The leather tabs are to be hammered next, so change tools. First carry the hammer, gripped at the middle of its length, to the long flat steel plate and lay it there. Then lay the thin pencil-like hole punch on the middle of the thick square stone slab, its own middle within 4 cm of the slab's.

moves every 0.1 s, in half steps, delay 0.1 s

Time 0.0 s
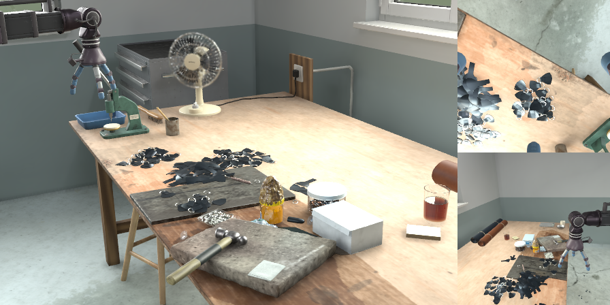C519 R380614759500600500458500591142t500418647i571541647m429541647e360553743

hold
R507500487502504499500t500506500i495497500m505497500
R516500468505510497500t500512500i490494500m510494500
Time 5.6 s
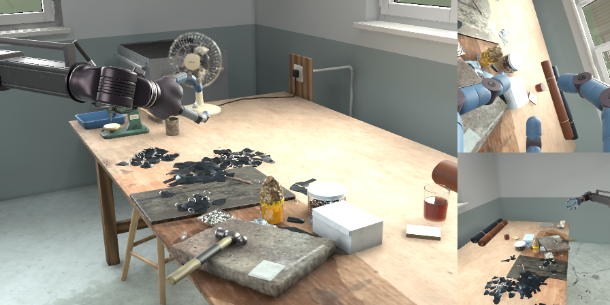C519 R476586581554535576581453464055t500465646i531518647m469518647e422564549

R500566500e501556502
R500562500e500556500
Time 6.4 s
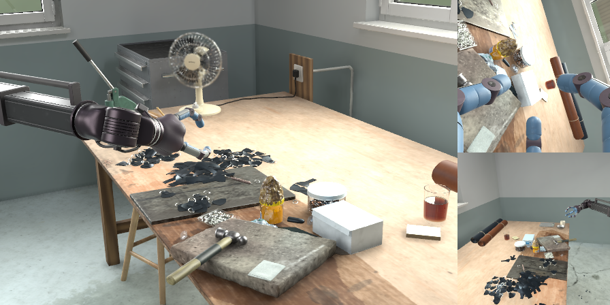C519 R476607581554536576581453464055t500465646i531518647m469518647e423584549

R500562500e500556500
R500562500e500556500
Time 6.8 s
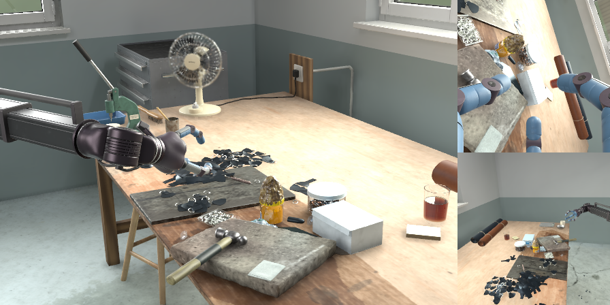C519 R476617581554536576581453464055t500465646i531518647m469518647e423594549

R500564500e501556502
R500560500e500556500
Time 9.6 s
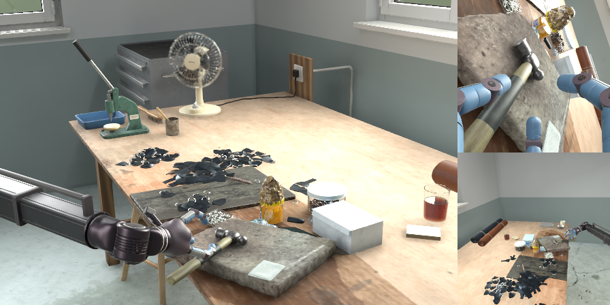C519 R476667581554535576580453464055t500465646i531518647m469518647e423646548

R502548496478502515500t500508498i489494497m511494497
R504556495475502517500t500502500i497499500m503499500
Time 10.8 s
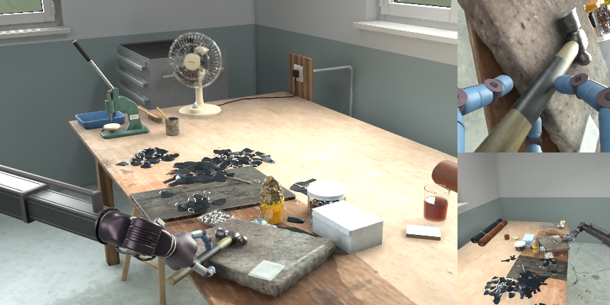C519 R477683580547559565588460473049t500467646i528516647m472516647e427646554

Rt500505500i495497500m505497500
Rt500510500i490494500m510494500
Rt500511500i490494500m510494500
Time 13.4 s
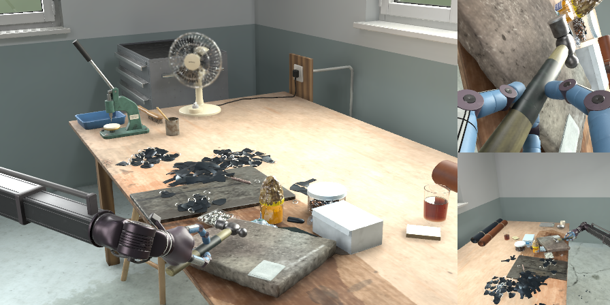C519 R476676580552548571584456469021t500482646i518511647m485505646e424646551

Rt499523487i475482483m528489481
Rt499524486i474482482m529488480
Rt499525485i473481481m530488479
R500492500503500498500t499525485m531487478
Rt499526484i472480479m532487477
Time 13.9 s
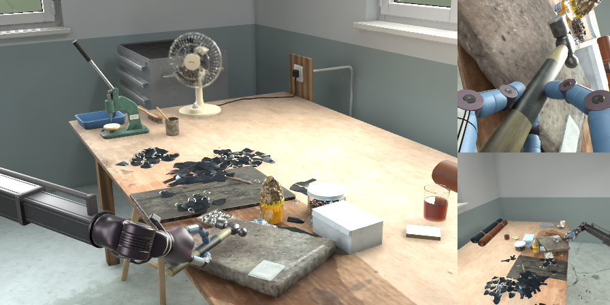C519 R476676580552547571584456468021t500482646i518511647m485505646e424646551

Rt498527484i471479479m532487476
Rt498528483i470479478m533486475
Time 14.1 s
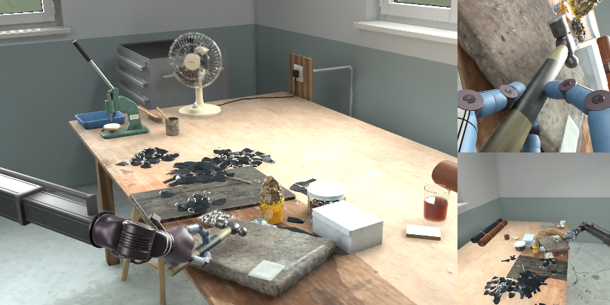C519 R477676580552547571584456468020t500482646i518511647m485505646e424646551

Rt498528482i470478476m534486474
Rt498529482i469478476m534485473
Rt498529481i469477475m535485473
R498494508503502498500t498529481
R493494525503506498500t498529482
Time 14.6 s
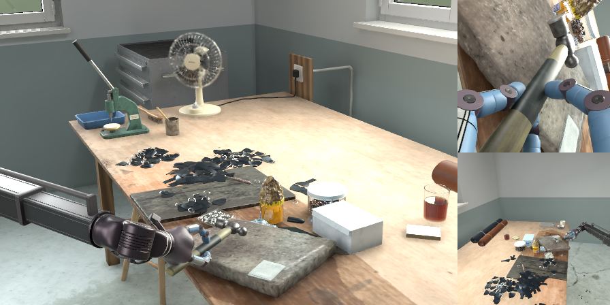C519 R477675580552547572584456468020t500482646i518511647m485505646e424646550

R487494551503510498500t498529482
R480492578503516498500t498529482
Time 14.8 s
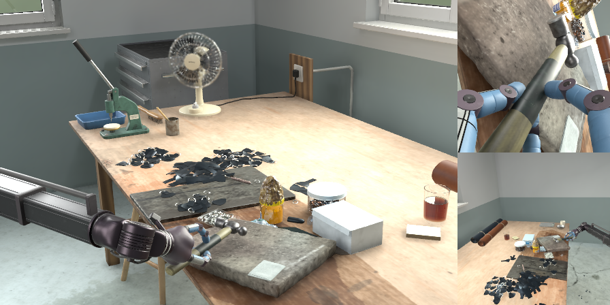C519 R476675581553547571584456467020t500482646i518511646m485505646e424646552

R474490604504522495500t498529482
R470488622506526494500t498529482i469477476
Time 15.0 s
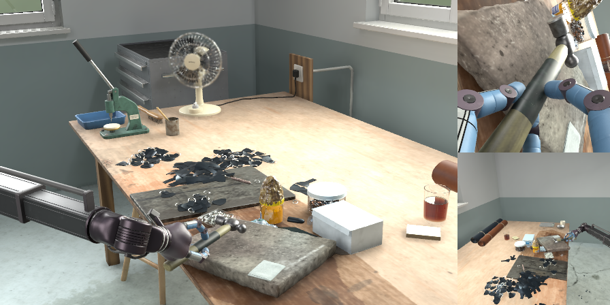C519 R475675587555547569582456464020t500482646i518511646m485505646e420646558

R467484633506530494500t498529482
R469482637508530493500t498529482i470477476
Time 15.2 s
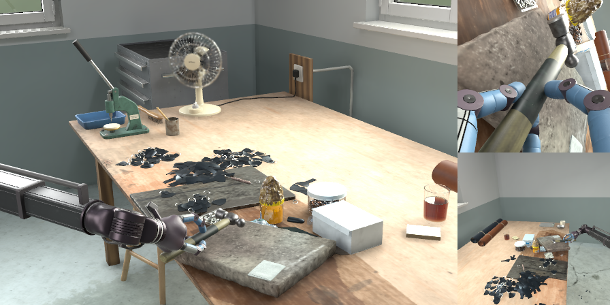C519 R473675597561546565579456457020t500482646i518511647m485505646e414647570

R468478638508530493500t497529482
R470478639508530491500t497529481
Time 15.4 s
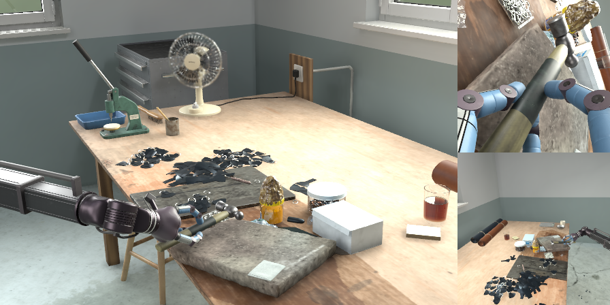C519 R470674608567544560574455450020t500482646i518511647m485505646e408647584

R473480639507532492500t497529482
R476482640505532493500t497529482
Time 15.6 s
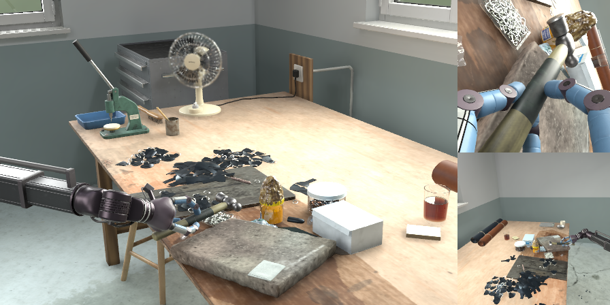C519 R468673620573542554569455443020t500482646i518511647m485505646e401647598

R480486640503534494500t497529482i471477477
R486488641502534496500t497529482m535486472
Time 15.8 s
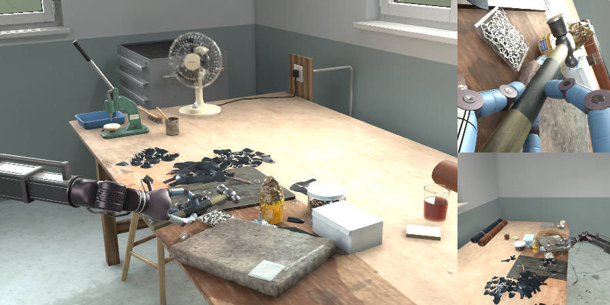C519 R466672632579540547562455436020t500482646i518511647m485505646e395647612

R493492642502534496500t497529481
R502494641502536496500t497529481
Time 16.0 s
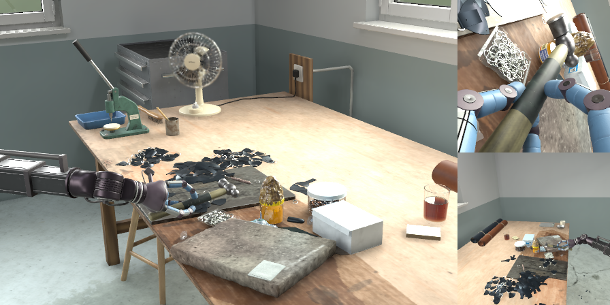C519 R465671644583540539555454430020t500482646i518510647m486505646e390647627

R511494636502536496500t497529481i471477477
R517494628502534496500t497529481m535486472
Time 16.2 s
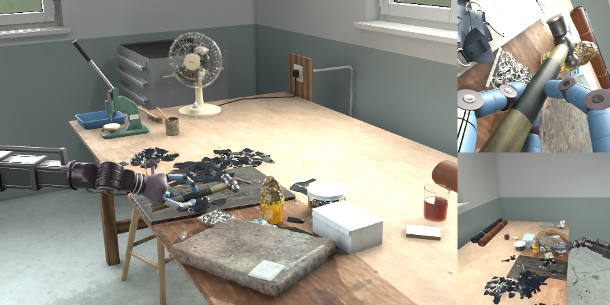C519 R465671655587540530547455424020t500482646i519510647m486505646e388647642

R525492617502530496500t497529481i472477478
R531492607502528496500t497530481
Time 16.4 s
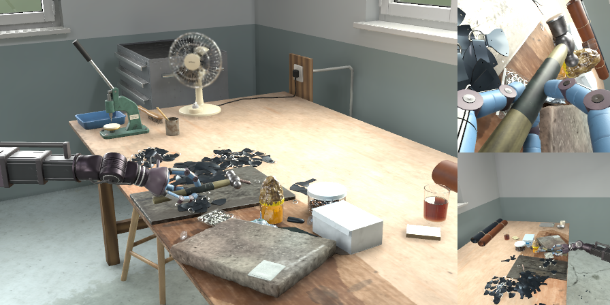C519 R467671666589540521539455420020t500481646i519510647m486505646e387647656

R536492599501528497500t497530481
R539492597501528497500t497530481
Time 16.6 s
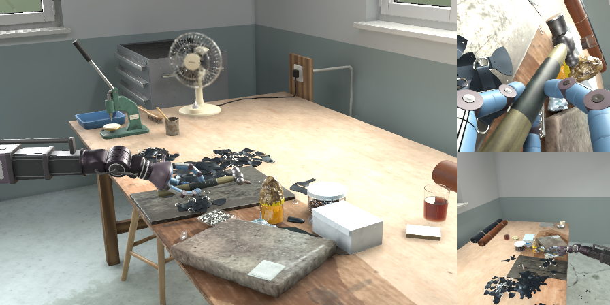C519 R469671676591540513532455417020t500481646i519510647m486505646e388647667

R546494598501528497500t497530481
R552494599501530497500t497530481
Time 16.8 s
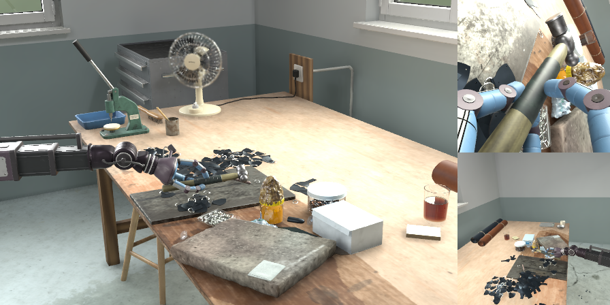C519 R473671684591540506525455415020t500481646i519510647m486505646e391647678

R563500602500532500500t497530481
R570508607500534504500t497530481m535485472
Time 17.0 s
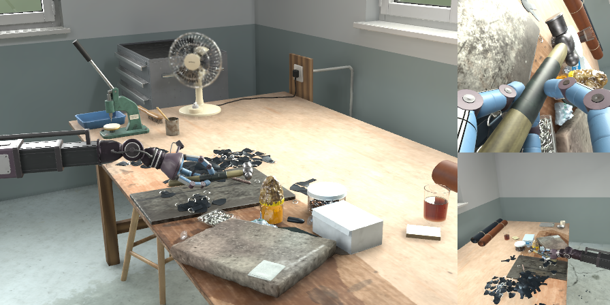C519 R477671692591540498518455413020t500481646i519510647m486505646e396647689

R574518603501534511500t497530481i472478479
R569528594503530514500t497530481
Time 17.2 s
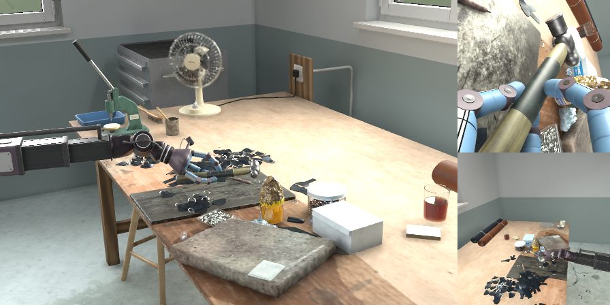C519 R483672701590542489510455411020t500481646i519509647m486505646e403647702

R557534571505524518500t497530481
R540538551507516521500t497530481
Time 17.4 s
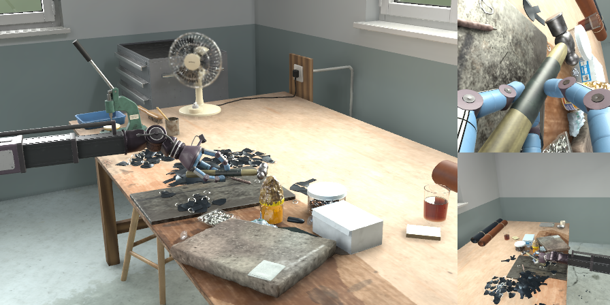C519 R489675710587546481504456410020t500481646i519509647m486505646e412647714

R523538528507510521500t497530481
R510534513506504519500t497530481m534485472
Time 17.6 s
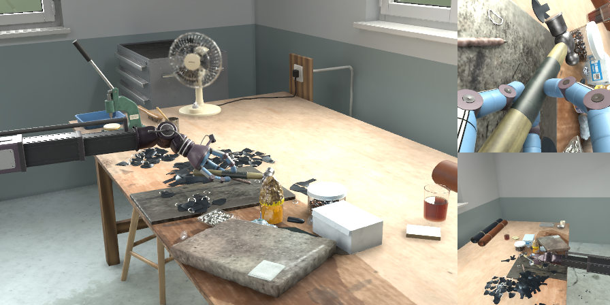C519 R493679714582553477502458409020t500481646i519509647m486505646e419647720

R502526503504500516500t497530481
R500518500503500510500t497530481
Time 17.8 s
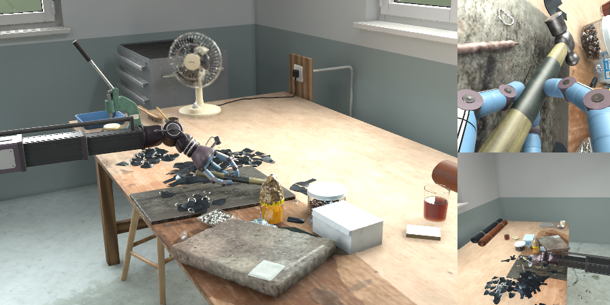C519 R494683716578559477503460408020t500481646i519509647m486505646e423647722

R500510500501500506500t497530480
R500508500t497530480
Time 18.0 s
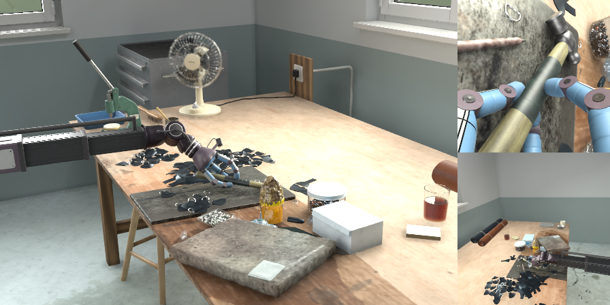C519 R494684716576561477504461408020t500481646i520509646m487505646e424647722

Rt497530481
Rt497530481
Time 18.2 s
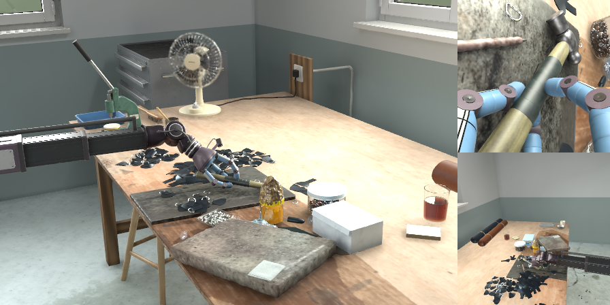C519 R494684716576561477504461408020t500481646i521509646m487505646e424647722

Rt497530481
Rt497530481m533484473
R500508500502500508500t498521489i480485489m523489484
Rt500505498i495496498m506497497
R500506500501500506500t500499500i501500500m499500500
